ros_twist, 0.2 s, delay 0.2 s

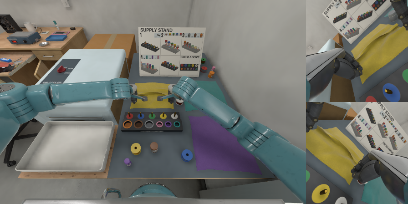R 544 -95 48, 2 0 -100, 100 0 2, 0, tips 13 40 123, 22 49 125, 4 50 125. L 544 101 47, 3 0 -100, -100 0 -3, 0, tips 14 -42 124, 22 -52 126, 4 -50 125. Base. Head 0 50. Camera 144 0 521, 64 0 -77, 0 -100 0

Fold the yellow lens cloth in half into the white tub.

right_twist: {linear: {x: 0.010, y: -0.005, z: -0.024}, angular: {x: 0.00, y: 0.02, z: 0.00}}
right_gripper: {position: 0.041}
right_thumb: {thumb_x: 0.003, thumb_y: -0.009, thumb_z: -0.002}
right_index: {index_x: -0.012, index_y: 0.010, index_z: -0.001}
right_middle: {middle_x: 0.000, middle_y: 0.029, middle_z: 0.001}
left_twist: {linear: {x: 0.007, y: 0.001, z: -0.029}, angular: {x: 0.00, y: 0.03, z: 0.00}}
left_gripper: {position: 0.039}
left_thumb: {thumb_x: 0.000, thumb_y: 0.012, thumb_z: -0.002}
left_index: {index_x: -0.002, index_y: -0.011, index_z: -0.002}
left_middle: {middle_x: 0.000, middle_y: -0.027, middle_z: 0.001}
cmd_vel: {linear: {x: 0.000, y: 0.000}, angular: {z: 0.00}}
head: {pan: 0.00, tilt: 0.00}
